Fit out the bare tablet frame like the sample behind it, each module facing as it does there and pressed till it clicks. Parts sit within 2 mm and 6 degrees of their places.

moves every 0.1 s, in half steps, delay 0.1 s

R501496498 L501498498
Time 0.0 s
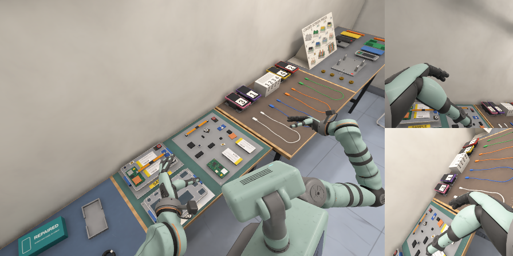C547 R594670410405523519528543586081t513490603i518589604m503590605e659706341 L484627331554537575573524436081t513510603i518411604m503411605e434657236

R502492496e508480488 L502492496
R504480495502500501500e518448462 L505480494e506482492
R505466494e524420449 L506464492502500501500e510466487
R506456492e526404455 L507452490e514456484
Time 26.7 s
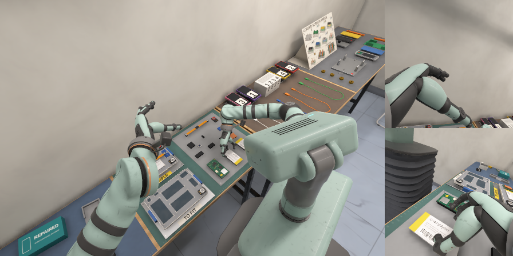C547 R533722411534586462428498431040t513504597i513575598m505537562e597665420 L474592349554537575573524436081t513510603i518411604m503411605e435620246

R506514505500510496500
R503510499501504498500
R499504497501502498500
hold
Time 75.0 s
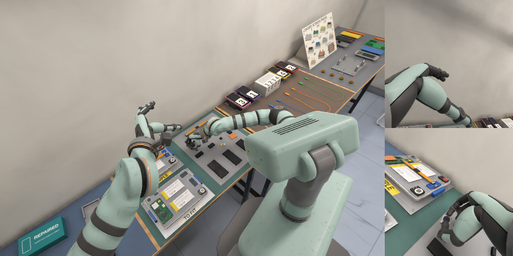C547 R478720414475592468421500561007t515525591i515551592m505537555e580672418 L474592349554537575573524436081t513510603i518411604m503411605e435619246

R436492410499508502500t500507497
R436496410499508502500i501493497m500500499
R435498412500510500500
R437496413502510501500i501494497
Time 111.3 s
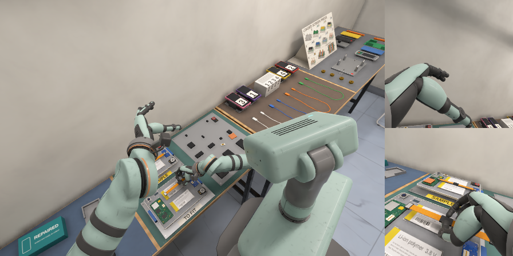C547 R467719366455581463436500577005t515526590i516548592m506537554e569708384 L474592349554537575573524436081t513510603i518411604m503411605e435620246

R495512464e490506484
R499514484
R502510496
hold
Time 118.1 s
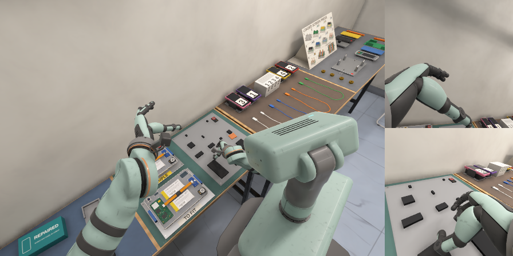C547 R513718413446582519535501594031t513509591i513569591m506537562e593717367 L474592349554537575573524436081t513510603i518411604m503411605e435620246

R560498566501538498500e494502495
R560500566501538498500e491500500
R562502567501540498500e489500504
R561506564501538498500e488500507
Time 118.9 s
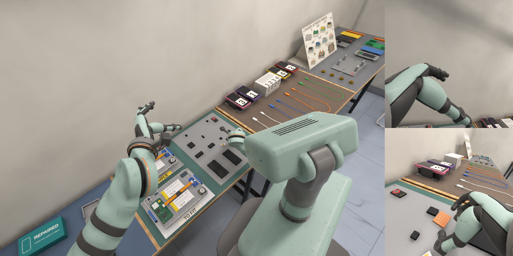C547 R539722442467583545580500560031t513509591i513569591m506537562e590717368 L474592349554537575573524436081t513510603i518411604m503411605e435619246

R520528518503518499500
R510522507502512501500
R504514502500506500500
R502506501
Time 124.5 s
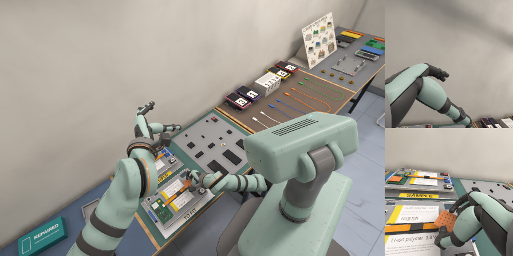C547 R474719363446583486474499597021t514516591i514561592m506537553e569716365 L474592349554537575573524436081t513510603i518411604m503411605e435620246

R435498418498464499500e440480509
R436496419499464502500e440478509
R440498425499466502500e443476509
R447502433499470502500e448476507
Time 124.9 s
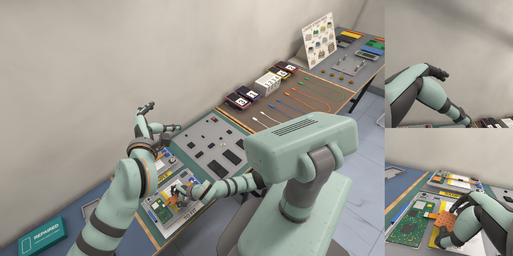C547 R460719345452583472450500586021t514516591i514561592m506537553e556711367 L474592348554537575573524436081t513510603i518411604m503411605e435620246

R456506444499474502500e457476506
R466512460498480499500e468480507
R479514475498486499500
R491514487499492502500
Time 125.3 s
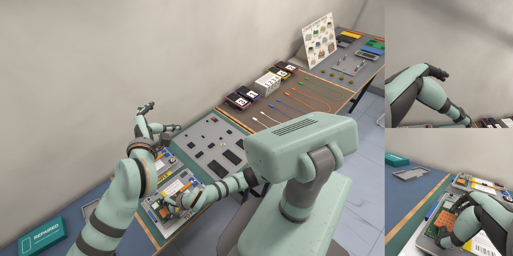C547 R452722336457583465438500578021t514516591i514561592m506537553e549708367 L474592348554537575573524436081t513510603i518411604m503411605e435619246

R499508497499496502500t500506498
R502502501t500503498i501495498
Rt500502499i501496499m500500501
Rm500500502
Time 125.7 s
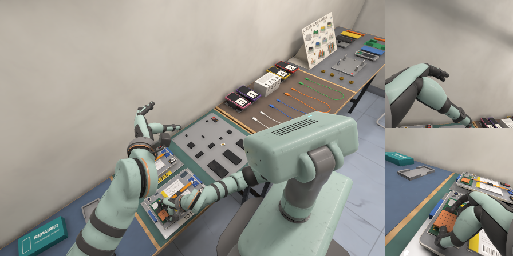C547 R451724335457583464436500577021t514516591i514561592m506537553e549707368 L474592349554537575573524436081t513510603i518411604m503411605e435619246

hold
R502498501m500500502
R504500502502498501500
R504502500503498504500
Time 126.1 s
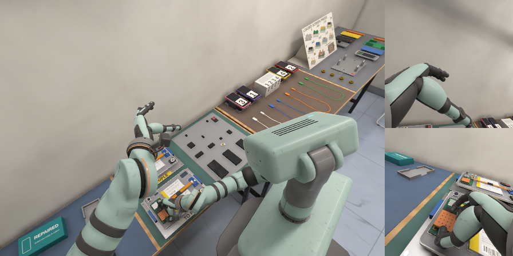C547 R451724335457583464435499576021t514516591i514561592m506537555e549707368 L474592348554537575573524436081t513510603i518411604m503411605e435619246

R504502500503498504500
R504502502
R502502501
R503502499
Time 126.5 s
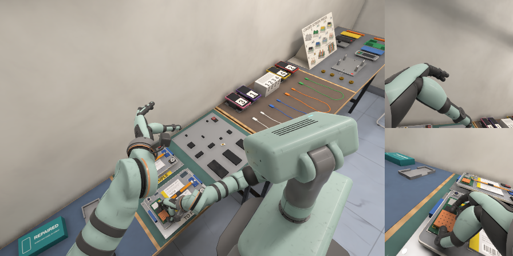C547 R451725335456583465435498576021t514516591i514561592m506537555e549707369 L474592348554537575573524436081t513510603i518411604m503411605e435619246

R503500499
hold
hold
R504500502t499504499i500494498
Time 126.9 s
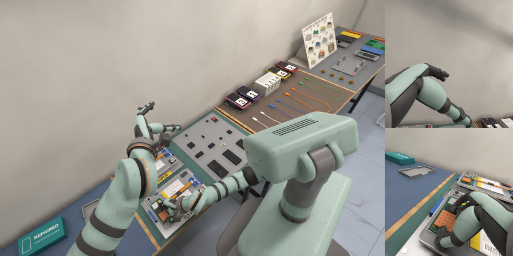C547 R452726335456583465435498576021t514516591i514561592m506537555e549707369 L474592348554537575573524436081t513510603i518411604m503411605e435619246

R502502501t500507498i501491497
R502504501t500512497i502487495
R503508499t501515495i503484493m500500499
R503512499t500518494i503482492m500500498
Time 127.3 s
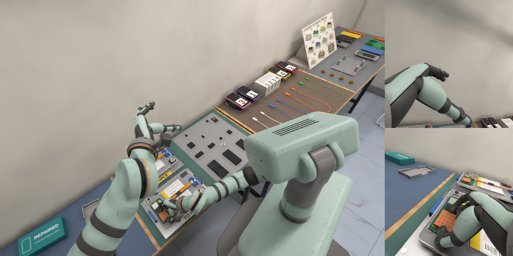C547 R452726335456583465435497576021t514516591i514561592m506537555e550707369 L474592348554537575573524436081t513510603i518411604m503411605e435619246

R503516499t500520493i503480490
R503520499t500522492i503478489
R502524501t501524491i504476488
R500524500i503476488
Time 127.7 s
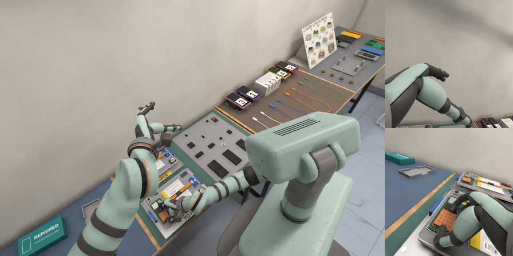C547 R452727335456582465434497575021t516516590i518561591m506537553e550707369 L474592348554537575573524436081t513510603i518411604m503411605e435620246

hold
R500516500
R500508500
R500502500e496500503
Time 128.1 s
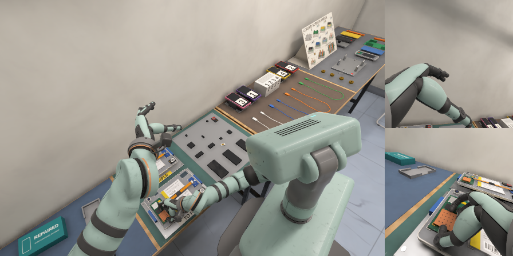C547 R452727335456583465434497575021t515516590i516562591m506537553e550707369 L474592348554537575573524436081t513510603i518411604m503411605e435620246

R503498499
R503498499
R503498499
hold
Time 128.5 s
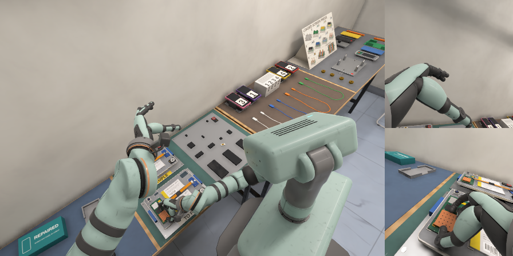C547 R452726335457583465434498575021t514516591i515561592m506537553e549707370 L473592349554537575573524436081t513510603i518411604m503411605e435620246

hold
R502498501t502519493i503481490
R502496501t501507499i501493498
Rt500499500i500501500
R501492498t499498500i499502500
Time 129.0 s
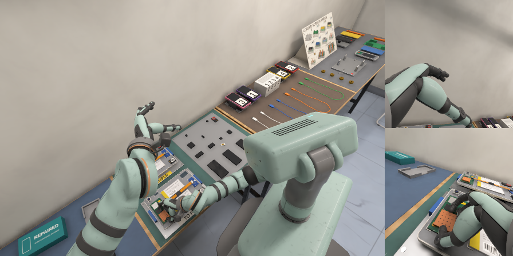C547 R452726335457583465434498575021t515516591i516561592m506537553e549707369 L474592348554537575573524436081t513510603i518411604m503411605e435620246

R503484499t499497500i499503500
R506474505t499496500i499505500m500500502
R520468523500504500500t500498499i499504499m500499505
R539468545500510500500i499502499m500499506e528508515
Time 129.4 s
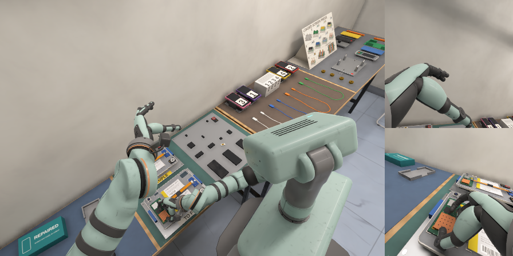C547 R452722336456583465435498576026t513513591i515565592m506537554e550708370 L473592348554537575573524436081t513510603i518411604m503411605e435620246

R553476565500512500500m500499506e547512527
R563486578500514500500t499501500i499500500e557508544
R567492582500514500500t500501500m500500503e563504550
R569496583501514498500e568502543
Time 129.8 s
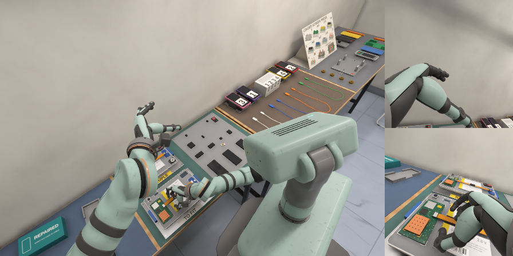C547 R462718349454583469441498581026t514513590i514566591m506536561e559709375 L474592348555537575573524436081t513510603i518411604m503411605e435620246

R569498583501514498500e572500539
R567500582500514500500e574496535
R567500582501514498500t499500500e574492535
R567498582501514498500e575486533
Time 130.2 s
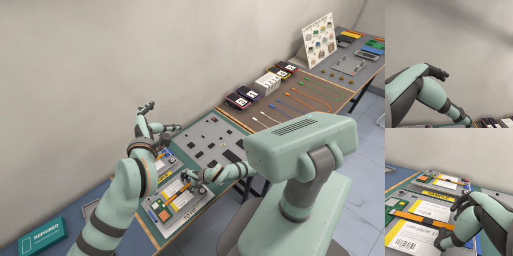C547 R476718367451583473450498586025t514513590i513566592m506536562e575710384 L474592349555537575573524436081t513510603i518411604m503411605e435620246

R567498582500514500500e576482531
R567498582498516499500e576476531
R567500582499516497500e575470529
R565498582501514498500e574466526
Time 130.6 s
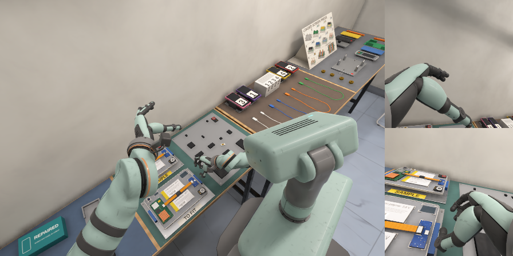C547 R493718388449583479461499592025t513513590i513566592m506536562e596704393 L474592349555537575573524436081t513510603i518411604m503411605e435620246

R565498582501514498500e574462522
R567498582501514498500e571458518
R565500582500514500500e568456514
R565502582500514500500e565456513
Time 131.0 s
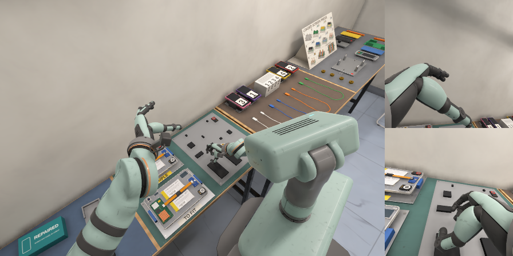C547 R505718404448584484469499595025t513513590i513566592m506536562e609697397 L474592349554537575573524436081t513510603i518411604m503411605e435619246

R565504582501514498500e558456508
R563508578501514498500e550458501
R554514568500514500500e541468497
R547520555500512500500
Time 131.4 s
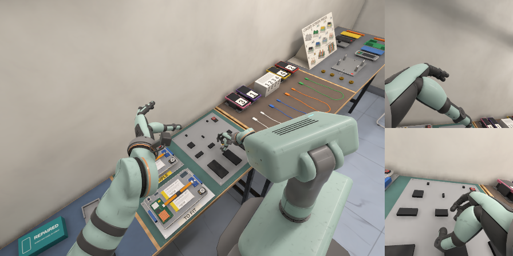C547 R521720425447584489480500598025t513513590i513566592m506536562e624685398 L474592349554537575573524436081t513510603i518411604m503411605e435619246

R535526539501510498500
R522530524
R510526511502504501500
R504516502
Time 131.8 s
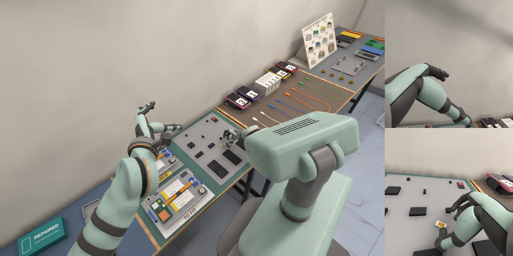C547 R527726433446584492486500599025t513513590i513566592m506536562e627684397 L474592349554537575573524436081t513510603i518411604m503411605e435620246

R501506498500502500500
hold
hold
hold
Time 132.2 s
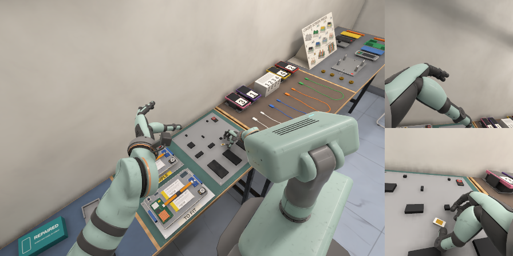C547 R528728433446584493487500599025t513513590i513566592m506536562e627686395 L474592349554537575573524436081t513510603i518411604m503411605e435620246

hold
R499496497
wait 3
R499500497t501505500i501494500
R497502496t501510500i501489500
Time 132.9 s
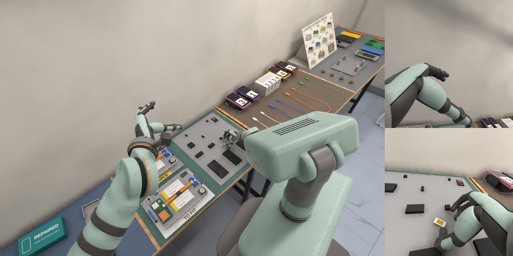C547 R527728433446584493487500599025t513513590i513566592m506536562e627686395 L474592349554537575573524436081t513510603i518411604m503411605e435620246

R497504496t501505499i501495498m500500499
R495506497t500498500i500499500m500501500
R493506497t500499500i500497500
R495506497
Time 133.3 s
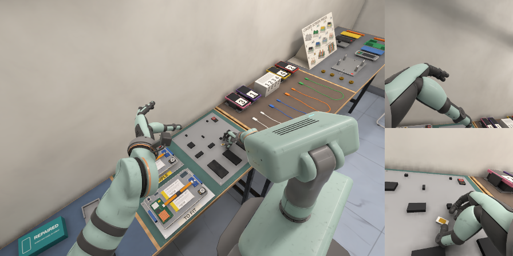C547 R526730433446584493487500599017t514518590i514559591m506537562e626688395 L474592349554537575573524436081t513510603i518411604m503411605e435620246

R495506497502498501500t500503500
R495506497t501504500
R496506498500500500500i500498499
R498504499t501510497i502490496m500500498
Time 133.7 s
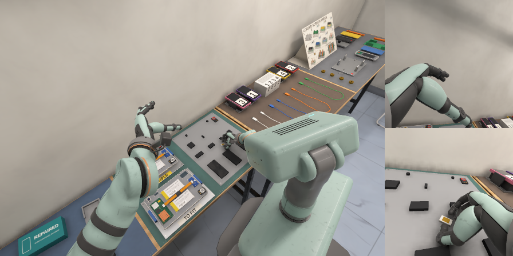C547 R524732432446584493486500599012t514522590i515555591m506537562e624690394 L474592349554537575573524436081t513510603i518411604m503411605e435620246

R499500497t500501500i500500501m499500500
R499498497t500502499i500499500
Rt500497501i499505502m500500501
hold
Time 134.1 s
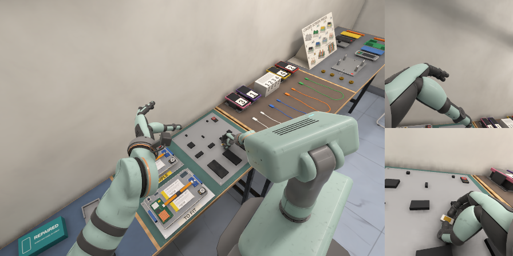C547 R524733432446584493487500599007t515525589i515552591m505537562e623690394 L474592349554537575573524436081t513510603i518411604m503411605e435620246

Rt500499501
hold
Rt500502500i500497500
Rt500505500i500495500
hold
Ri501495500
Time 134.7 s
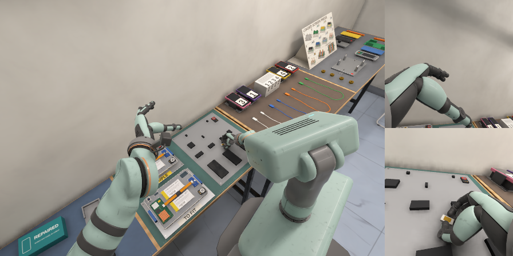C547 R524733432446584493487500599005t515526590i515551592m505537562e623690394 L474592349554537575573524436081t513510603i518411604m503411605e435620246

Ri501495500
R501498498t500498499i500499499
Rt500501499i500498498m500500499
Rt501504498i501496497m500500497
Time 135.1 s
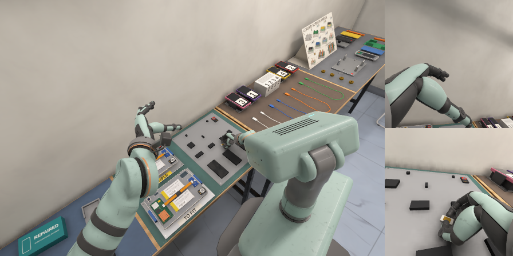C547 R524733432446584493487500599004t515527590i515549591m505537562e623690394 L474592349554537575573524436081t513510603i518411604m503411605e435620246

Rt501505498
Rt501506498i501494498m500500497
Rt500505498i500495498m500500497
Rt500503499i500497499
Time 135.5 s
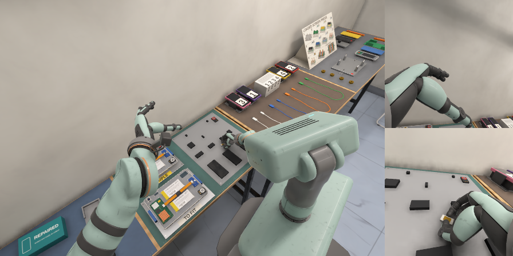C547 R524733432446584493487500599003t515527590i516549591m505537559e623690394 L474592349554537575573524436081t513510603i518411604m503411605e435620246

Rm500500497
R501496498
R501488498
R499480497
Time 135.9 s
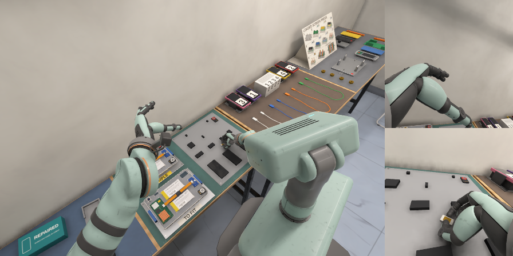C547 R524732432446584493487500599003t515527590i515549592m506537555e624690394 L474592349554537575573524436081t513510603i518411604m503411605e435620246

R493466492500496500500
R482452483500492500500e492482523
R461452466500490500500e476494524
R442460450500488500500e456512519
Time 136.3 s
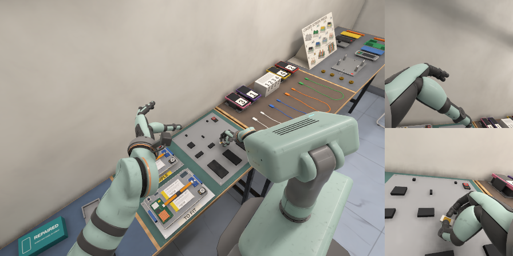C547 R519724428446584490482500598003t515527590i515549592m506537555e621688398 L474592349554537575573524436081t513510603i518411604m503411605e435620246

R428470437500486500500e439526513
R420478431500484500500t500504498e428534508
R417486428500484500500i501496498m500500499e420536505
R417492428500484500500t500505498i501495498
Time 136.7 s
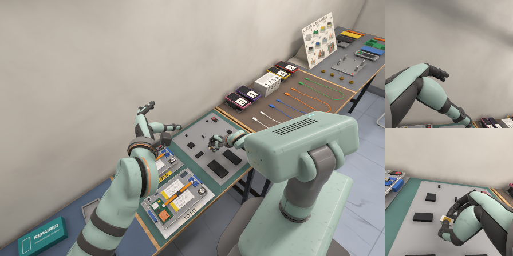C547 R504720416448584485473500596003t515527590i515549592m506537555e610693400 L474592349554537575573524436081t513510603i518411604m503411605e435620246

R418494430499484502500t501506497m500501498
R419494429499484502500t501507497i501494497
R419496429500484500500e413520488
R419496429500484500500t500508497i501493497e413512488
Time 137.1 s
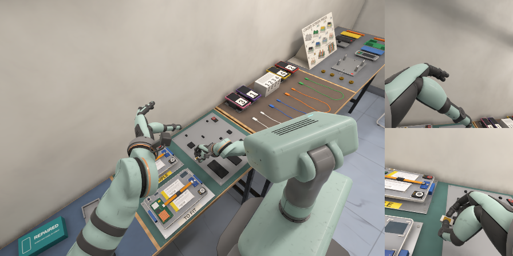C547 R486719400450584479461500592004t515527590i515549592m506538553e592700398 L474592349554537575573524436081t513510603i518411604m503411605e435620246

R418496430499484502500e415508484
R418498430499484502500e415506480
R420496431500486500500e414500475
R420496429500486500500e415494473
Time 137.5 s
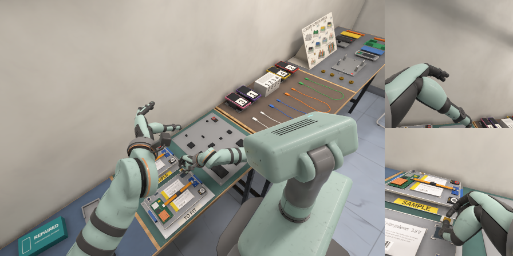C547 R467719384453584473451500587003t514528591i515549592m506538553e572703394 L474592349554537575573524436081t513510603i518411604m503411605e435620246

R420496429499484502500e420488473
R421498432499484502500e422486472
R429502440500488500500e429482473
R440508450500490500500
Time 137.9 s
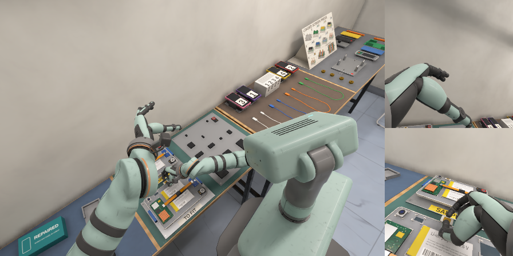C547 R449719369456584468441500581003t514528591i515549593m506538553e554700388 L474592349554537575573524436081t513510603i518411604m503411605e435619246

R454512461499490502500
R469518472499492502500
R484518488499496502500
R497514496
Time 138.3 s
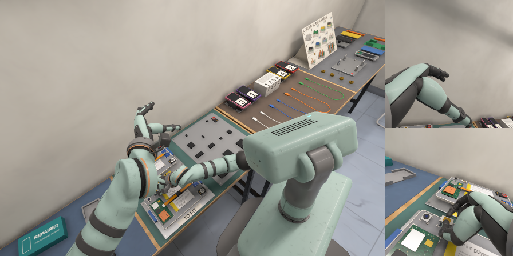C547 R440723360459584465436500577003t514528591i515549593m506538553e544697382 L474592348554537575573524436081t513510603i518411604m503411605e435619246

R502506501t501506497
Rt501504498i501495497
Rt501503498i501496497m500499501
hold
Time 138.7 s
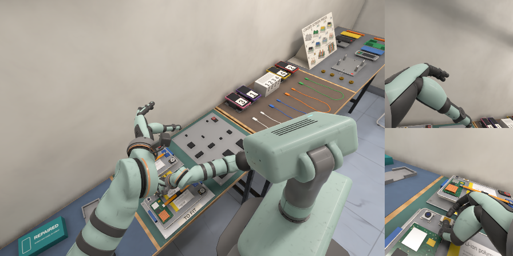C547 R439725360458584465436500577004t515527591i515549592m506538553e543698382 L474592349554537575573524436081t513510603i518411604m503411605e435619246

Ri501496498m500499502
hold
R504496502
R505496503
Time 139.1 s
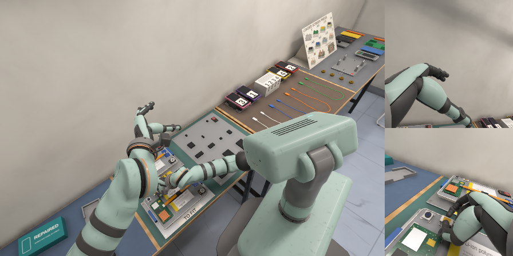C547 R439725361458584465436500577003t515527590i516548592m506537555e543698382 L474592348554537575573524436081t513510603i518411604m503411605e435619246

hold
hold
hold
R502500501497500496500
R502504501492502494500
